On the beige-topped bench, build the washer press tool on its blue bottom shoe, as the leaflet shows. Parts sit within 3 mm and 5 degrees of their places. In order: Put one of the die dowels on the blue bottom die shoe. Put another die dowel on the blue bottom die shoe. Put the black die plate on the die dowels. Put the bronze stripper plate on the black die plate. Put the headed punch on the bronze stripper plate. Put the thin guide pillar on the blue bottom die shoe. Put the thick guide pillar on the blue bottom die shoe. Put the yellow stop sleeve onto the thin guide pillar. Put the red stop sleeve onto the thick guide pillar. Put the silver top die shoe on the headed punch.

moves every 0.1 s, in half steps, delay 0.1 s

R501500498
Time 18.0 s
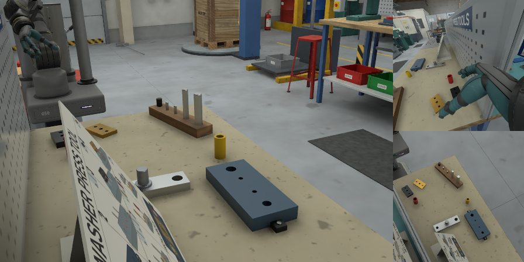C523 R381551537576564488481504402081t513490603i520589604m505590605e329512644

hold
Ri501500500
R499500497m501500500
Ri502500500m502500500
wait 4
R503498497i500499500
R520492494499494502500t500506501i500491501m500494500
R541484488500486504500t500511501i500486501m500488500
R567476482498476508500t500512501i500486501m500488500
R585468477498468510500t500512500i500488500m500488500
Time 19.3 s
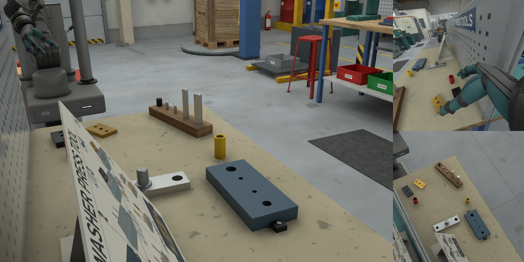C523 R385549536576565491486503401070t513497605i520578605m505581605e329510639

R599462475497464512500t500511500i500489500m500488500
R607460474497462512500t500512500i500490500m500488500
R609460473497462512500t500512500i500490500m500488500
R608460475498462510500t500511500i500494500
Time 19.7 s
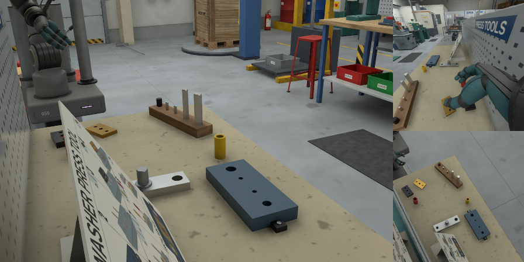C523 R403543533571570506507502400042t513511605i520564606m505567605e335505625

R608460475496462509500t500503500i500496500m500495500
R606460476496464509500t500503500m500496500
R599464477494466508500t500502499i500497499m500498499
R583468481495472506500t501512497i500493498m500494498
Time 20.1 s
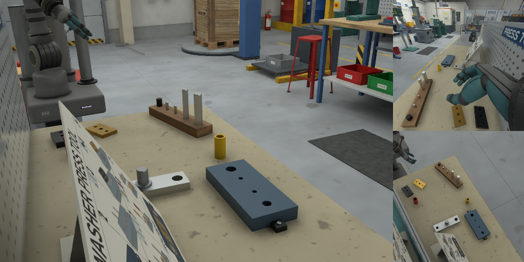C523 R419537529564575519527501404030t513517605i520559606m505560605e344503615

R554480487497480503500t500502500i500499500m500499500
R525490494499490502500t500507499i500497500m500496500
Rt499496501i500504501m500502501
hold
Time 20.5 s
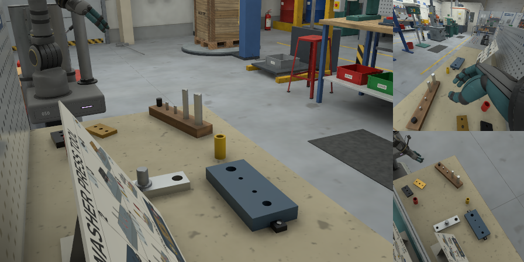C523 R430533527558577526540500408019t513524604i520555605m505556605e353504607

hold
Ri500501500
hold
R499498497
R497498497
hold
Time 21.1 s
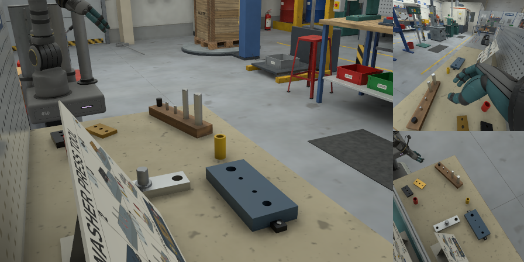C523 R430533527558577526540500408025t512520604i520558605m505558605e353504607

hold
hold
hold
R502508495502502501500
R512530488504502506500
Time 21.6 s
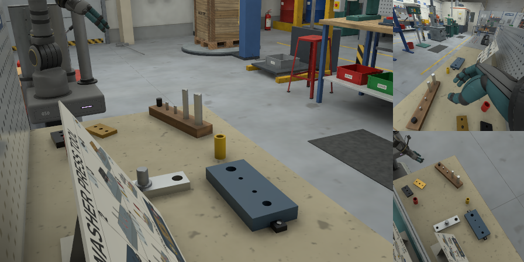C523 R430533527558577526540501408025t512520604i520558605m505558605e353504607

R524564480508502512500
R538602474511504520500e560516466
R548634472511504529500e585526464
R555654477505506537500e607536472
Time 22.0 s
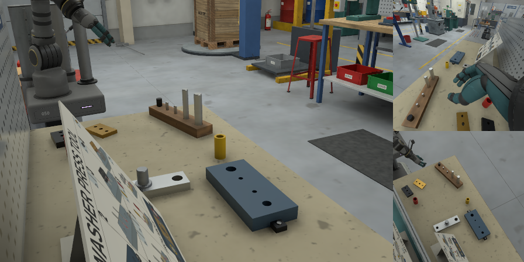C523 R435549523550581529538510408025t512520604i520558605m505558605e362506601

R555662486497504545500e620548487
R554652496488502550500e626558509
R555630505477498551500e625566531
R554598512469494548500e614570550
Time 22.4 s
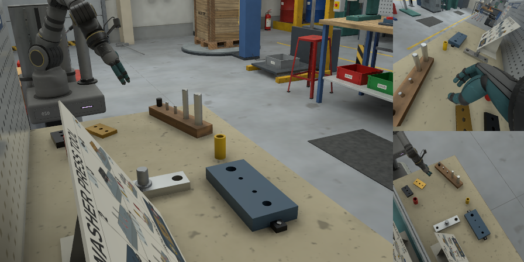C523 R444576522525594525533516407025t512520604i520558605m505558605e383516601

R552566517464492541500e595568561
R547536522463490533500e575560563
R539516520469490525500e551548556
R528506515478492514500e531532538
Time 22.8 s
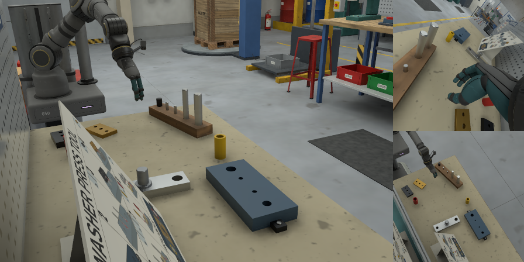C523 R452585525503600505536503407025t512520604i520558605m505558605e397526611

hold
R504500502497500503500
hold
hold
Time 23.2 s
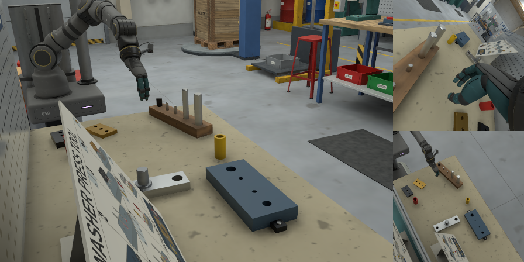C523 R454585526500600500537500407025t512520604i520558605m505558605e399529614

hold
R518500508500502500500
R542498519500506500500
R571482532501512498500
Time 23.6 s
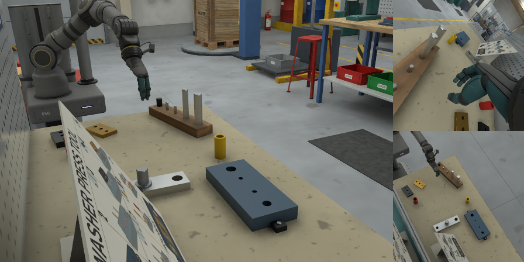C523 R457585527500600500536500407025t512520604i520558605m505558605e400530614

R586464537501516498500
R595454537499518497500
R593460536498518499500
R573486529500516500500
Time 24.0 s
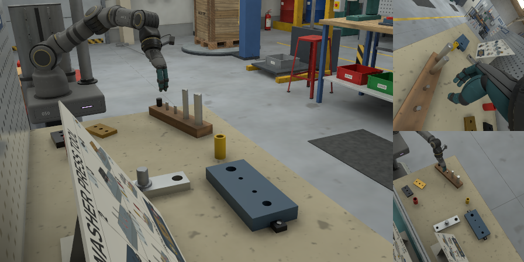C523 R473579534500600500526500403025t512520604i520558605m505558605e405539611

R550510521
R524518509501506498500
R510510502501502498500
hold
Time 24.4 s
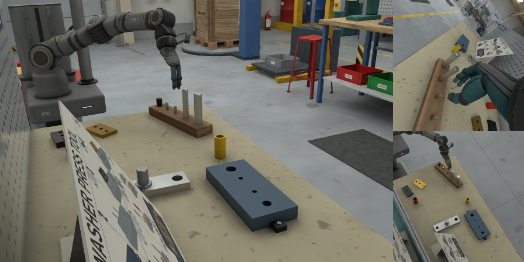C523 R480581536500600500521500402025t512520604i520558605m505558605e407545606

hold
hold
R496520498
R494544499t501508499i500496499m500497499
R492564498t500502500i500498500m500498500
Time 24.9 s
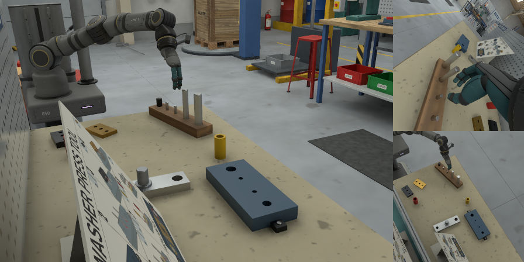C523 R480581536500600500521500402025t512520604i520558605m505558605e407545606

R492570498t501505499i500497499m500497499
R492568498t501514496i499493499m500493498
R494562499t500501500i500499500m500499500e510522518
R496550498t501509498i499496499m500496499
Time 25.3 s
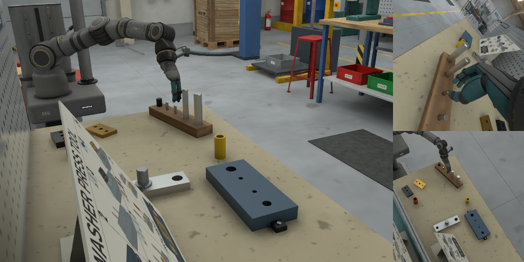C523 R479593536500600500521500402014t513527603i520554604m505554604e409547610

R498540499t499492503i501502501m500502502
R498524499
hold
Rt500497500m500501500
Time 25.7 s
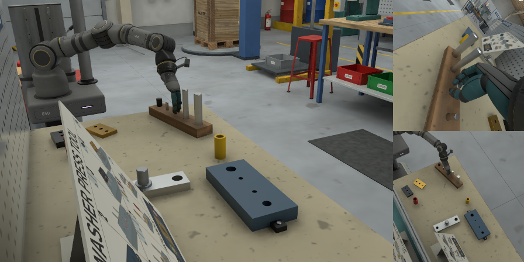C523 R478601536500600500521500402016t513526605i520554605m505554605e410550612

Ri500501500
hold
Rt500504500i500497500m500497500
Ri500495500m500495500
Rt500504500
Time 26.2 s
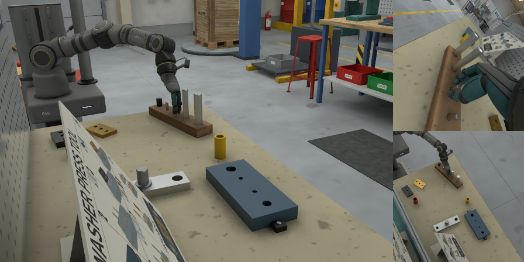C523 R478601536500600500521500402015t513526604i520553605m505553605e410550612

Rt500505500i500495500m500495500
Ri500495500m500495500
Rt500504500i500495500m500495500
Rt500499500i500494500m500497500
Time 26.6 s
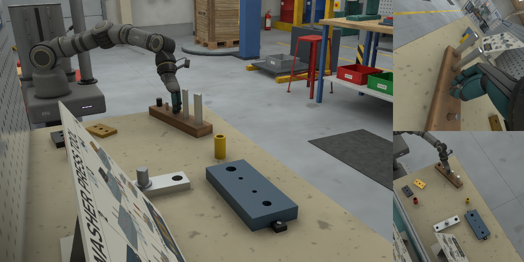C523 R478601536500600500521500402005t513530605i520547606m505547606e410550612

Rt500503499i499499499m500499499
Rt501508497i499498498m500498498
R498500499t501512496i499498498m500496498
R498496499t501508498i499498499m500497499
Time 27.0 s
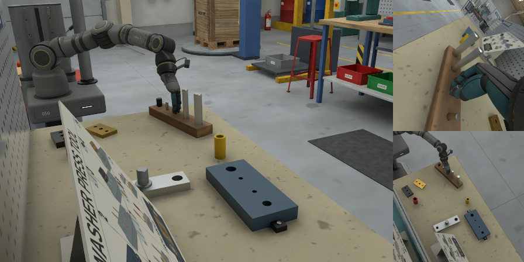C523 R478601536500600500521500402003t513531604i520546605m505547605e410550612

R498482499t500506498
R498464499i499497499
R498450499
R495444496
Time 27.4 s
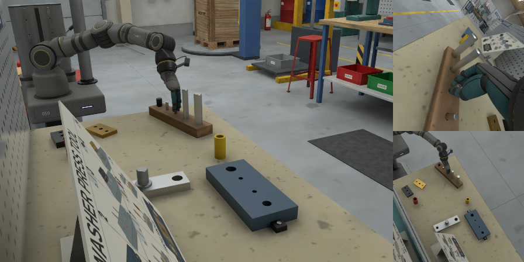C523 R478598536500600500521500402002t513532604i520546605m506547605e409548612

R487434485500504500500
R474426470500508500500
R453430450499514502500
R434442432500518500500m499496498
